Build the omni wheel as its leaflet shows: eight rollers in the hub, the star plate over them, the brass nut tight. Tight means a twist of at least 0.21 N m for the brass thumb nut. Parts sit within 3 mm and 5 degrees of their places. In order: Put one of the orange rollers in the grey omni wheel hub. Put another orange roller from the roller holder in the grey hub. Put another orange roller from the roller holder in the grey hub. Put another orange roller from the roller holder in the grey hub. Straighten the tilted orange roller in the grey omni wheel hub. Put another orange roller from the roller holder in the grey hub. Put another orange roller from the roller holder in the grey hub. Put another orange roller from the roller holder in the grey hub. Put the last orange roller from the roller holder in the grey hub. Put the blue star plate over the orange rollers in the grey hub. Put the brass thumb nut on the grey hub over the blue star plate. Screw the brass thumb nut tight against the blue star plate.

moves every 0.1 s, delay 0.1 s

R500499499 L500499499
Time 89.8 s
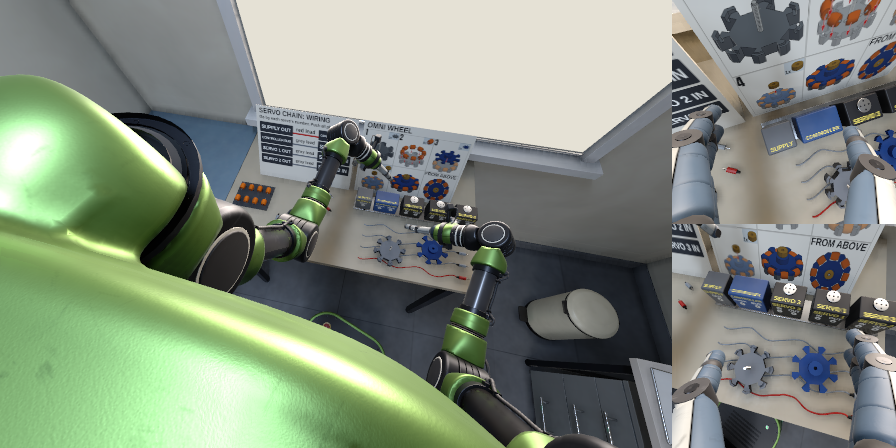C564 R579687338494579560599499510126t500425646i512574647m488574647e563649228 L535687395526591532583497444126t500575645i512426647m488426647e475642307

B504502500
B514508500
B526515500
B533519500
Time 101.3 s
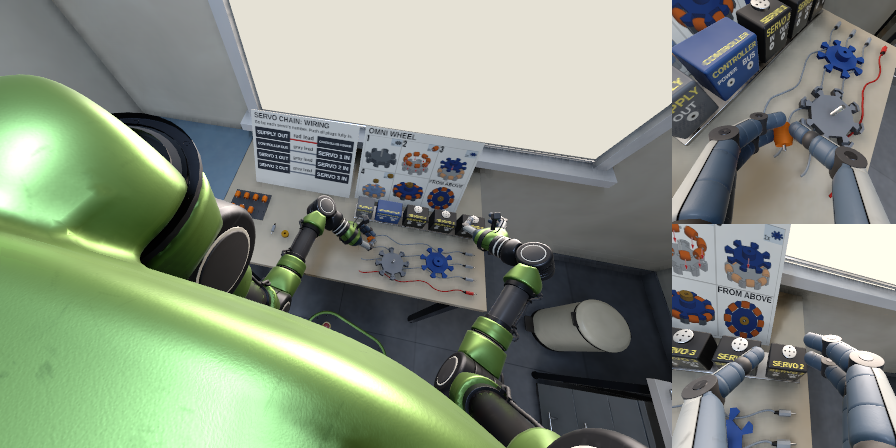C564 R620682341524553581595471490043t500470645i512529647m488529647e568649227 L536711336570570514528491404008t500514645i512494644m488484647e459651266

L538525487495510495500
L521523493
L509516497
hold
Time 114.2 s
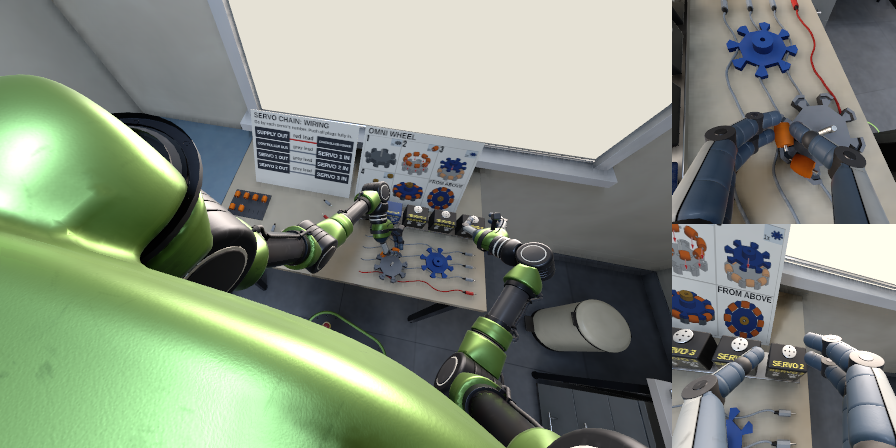C564 R620682340524553581595471490043t500470645i512529647m488529647e567649227 L557719328556575465452496413011t500514646i512488646m488484647e485642301

hold
Lm500506498
hold
L499501499500501500500t500496499i500501500
L499505498500502500500
L499506498500503500500
L499506498
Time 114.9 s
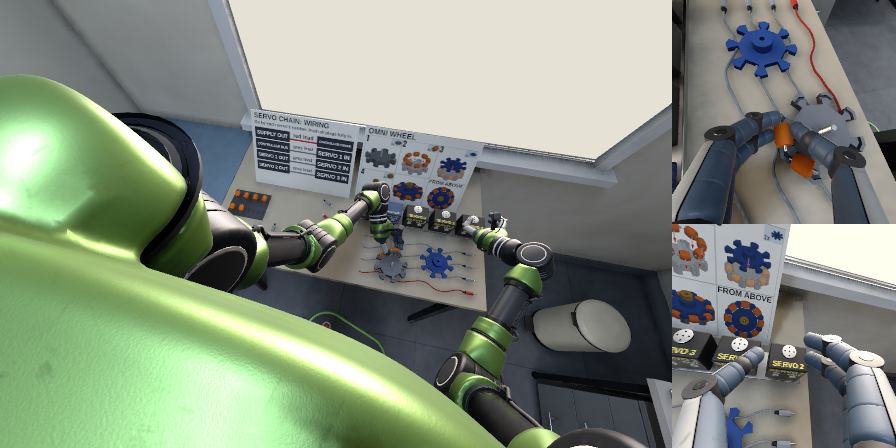C564 R620682340524553581595471490043t500470645i512529647m488529647e567649227 L557720328556575465451496413011t500514646i512489646m488483647e486641302

L500505499
L500505498500501499500
L500505499499500497500t500497499i500499500
L498504499498500493500
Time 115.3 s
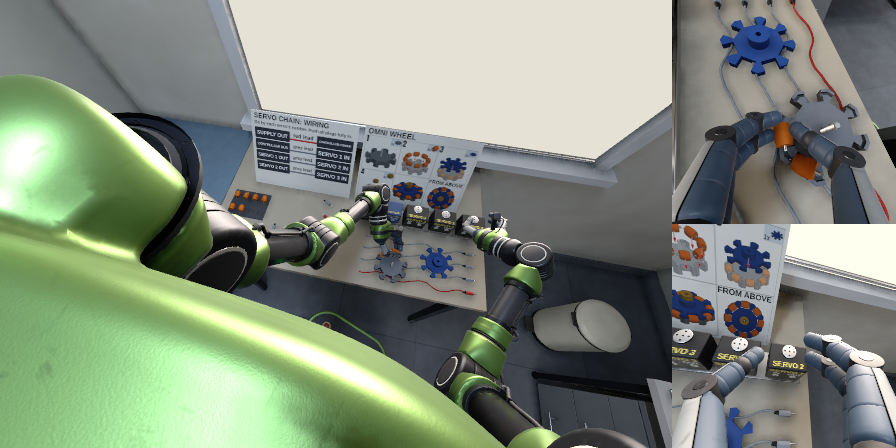C564 R620682340524553581595471490043t500470645i512529647m488529647e567649227 L557721328555575464449496414011t500514646i512489646m488483647e487640303

L497504500498500491500
L496505500498500491500
L497504500498500493500
hold
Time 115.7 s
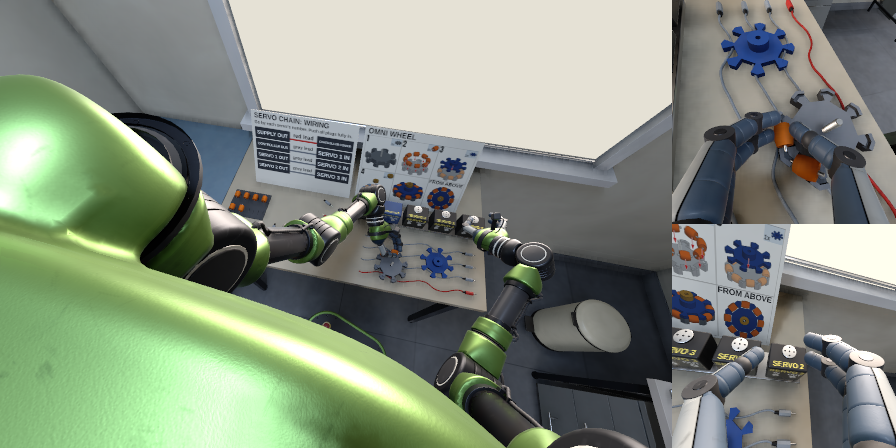C564 R620682340524553581595471490043t500470645i512529647m488529647e567649227 L556723328562569462449498414011t500514646i512488646m488484647e487639306

hold
Lt500496499i500501500
Lt500495498m500507498
Lt500494497i500502499m500508497
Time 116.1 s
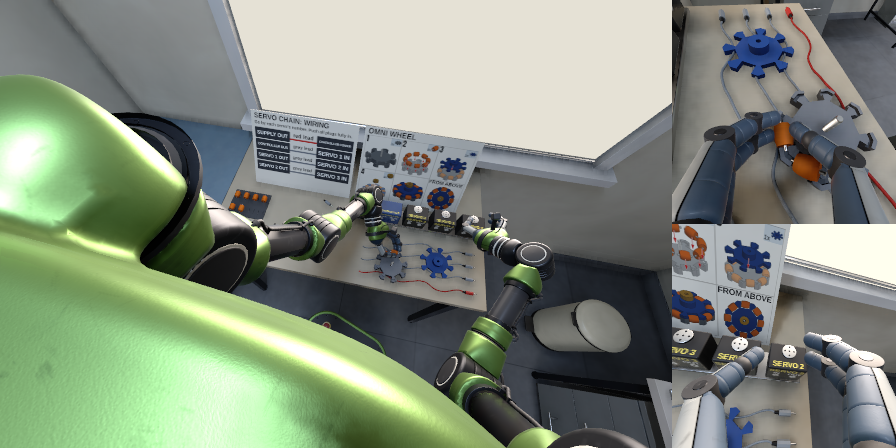C564 R620682340524553581595471490043t500470645i512529647m488529647e567649227 L556723328564567461449499414011t500514646i512488646m488484647e487639307

L499499499t500493497i500502499m500509497
Lt500494498
hold
hold
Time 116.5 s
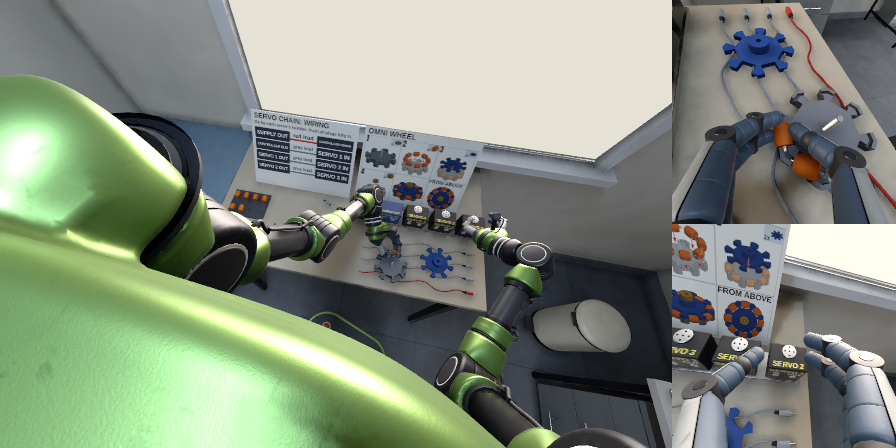C564 R620682340524553581595471490043t500470645i512529647m488529647e567649227 L556723328563567461449499414009t500513645i512490645m488483647e487639306

Lt500495499m500508498
Lt500498499m500503499
Lt500501500i500499500m500499500
Lt500502500i500498500m500498500
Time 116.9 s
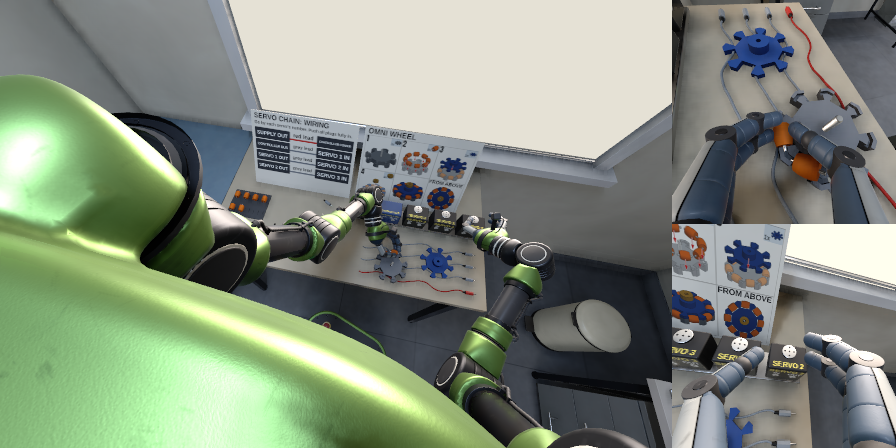C564 R620682340524553581595471490043t500470645i512529647m488529647e567649227 L556723328563567461449499414009t500513645i512490645m488483647e487639306

Lt500503500i500496500m500497500
Lt500504499i500495500m500496499
Lt500506500i500493501
Lt500505500i500493501m500499499
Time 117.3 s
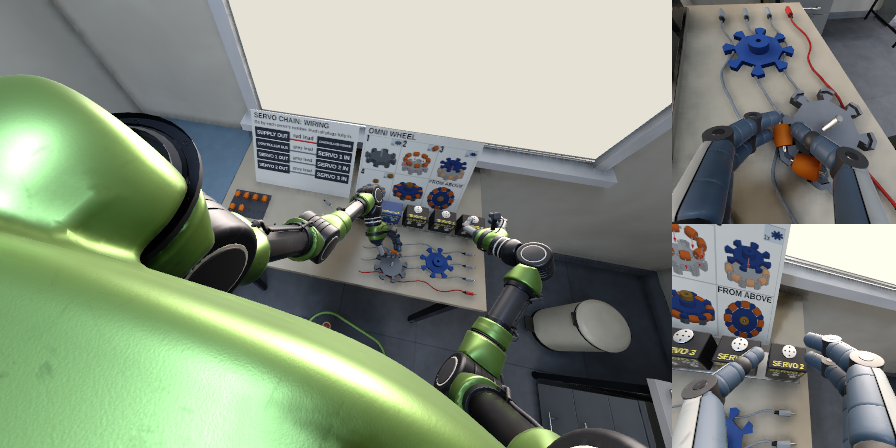C564 R620682340524553581595471490043t500470645i512529647m488529647e567649227 L556723328563567461449499414017t500517645i512486645m488480647e487639306

hold
Lt500502500i500496501
hold
hold
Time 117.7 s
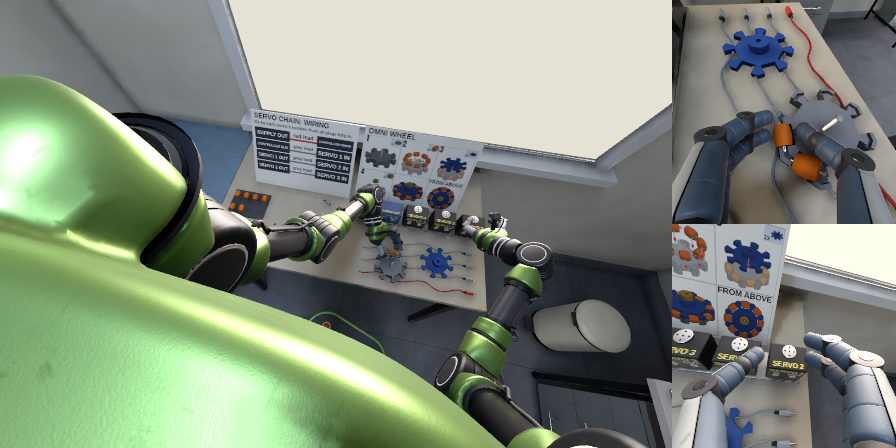C564 R620682340524553581595471490043t500470645i512529647m488529647e567649227 L556723328563567461449499414025t500522645i512480646m488479646e487639306

L499500500
L499497500
L499494500
L498487499500501497500
L496480500499502494500
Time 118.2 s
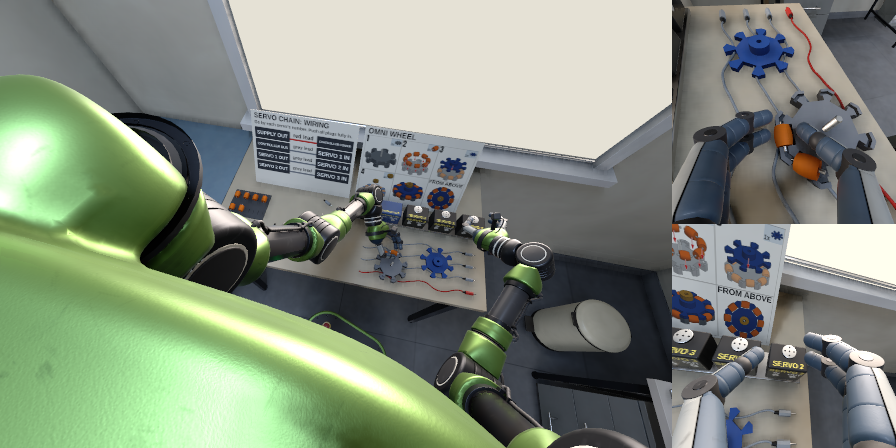C564 R620682340524553581595471490043t500470645i512529647m488529647e567649227 L556722328563567461449499414025t500522645i512479646m488479646e487639306

L492474501503500489500
L486471503508497485500
L468475506512491487500
L449480511514485491500
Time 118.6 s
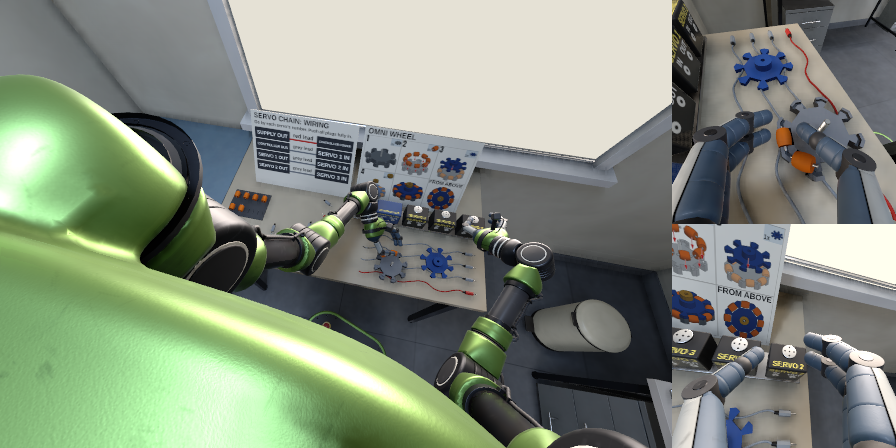C564 R620682340524553581595472490043t500470645i512529647m488529647e567649227 L552714329572560467451511414025t500522645i512479646m488479646e477645296

L432487516512479496500
L424493518510474501500
L422497519508471503500
L423499519506470505500
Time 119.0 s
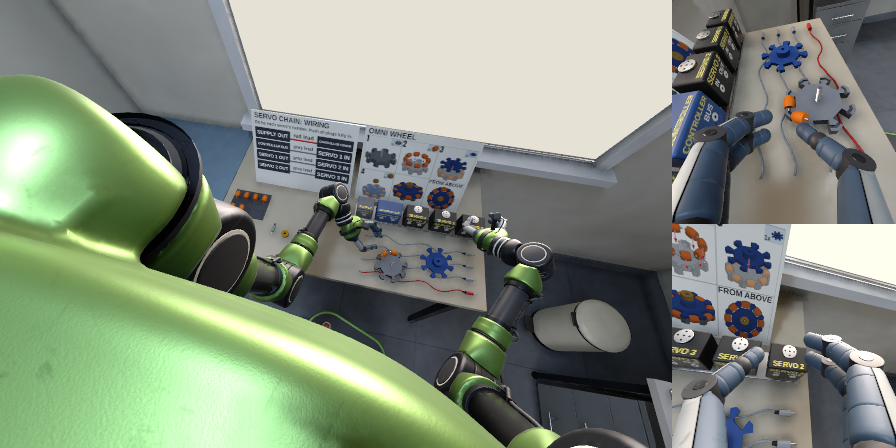C564 R620682340524553581595471490043t500470645i512529647m488529647e568649227 L534711335579561489470522407025t500522645i512479646m488479646e466650282

L424500519505469506500
L426500519504469507500
L426500519504468507500
L427500519503468507500
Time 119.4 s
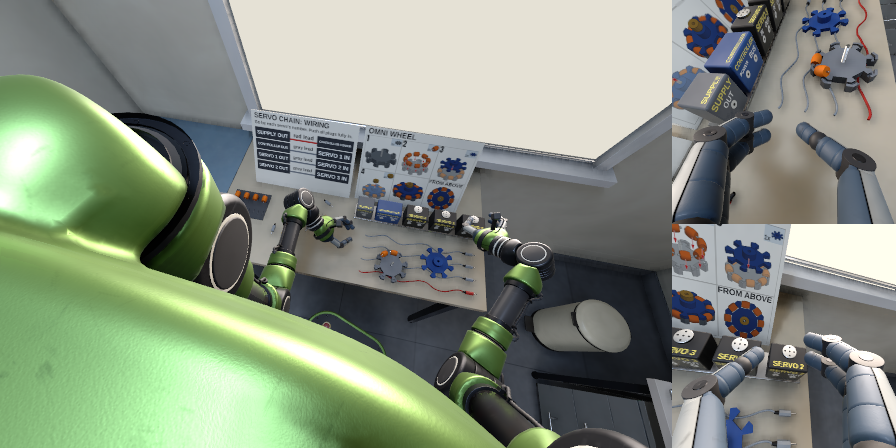C564 R620682341524553581595471490043t500470645i512529647m488529647e568649227 L510710342573565518501526403025t500522645i512479646m488479646e460651266

L426500520503468507500
L426500520502468507500
L424500521502468507500
L423500521502469507500
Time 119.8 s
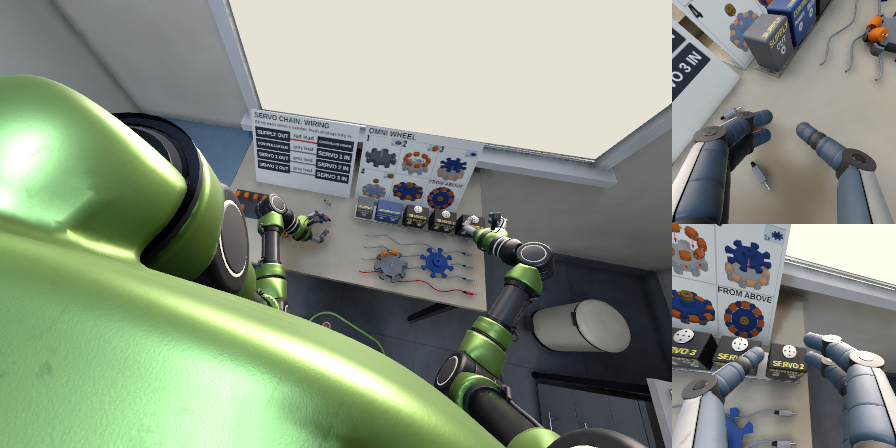C564 R620682341524553581595471490043t500470645i512529647m488529647e568649227 L483710350555570546535530411026t500522645i512479646m488479646e462650257

L422500522501470507500
L421499522501471507500
L420500523501472507500
L420500523501473507500
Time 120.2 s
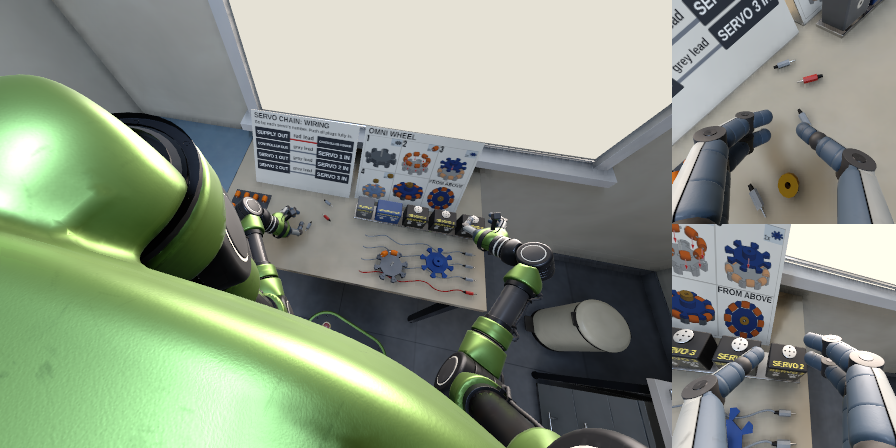C564 R620682341524553581595471490043t500470645i512529647m488529647e568649227 L461710357536572559556534424026t500522645i512479646m488479646e464651258

L421500523500475507500
L421499523500476507500
L421500523499478506500
L421501523499479505500
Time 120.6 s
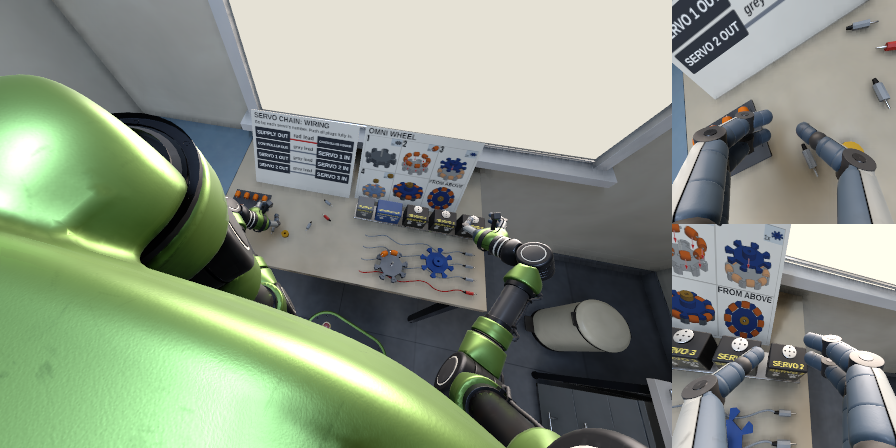C564 R620682341524553581595471490043t500470645i512529647m488529647e568649227 L433710365512573567573539444026t500522645i512479646m488479646e461651267

L424506522497481504500
L429512521496483502500
L442515517495487501500
L456515513495490500500
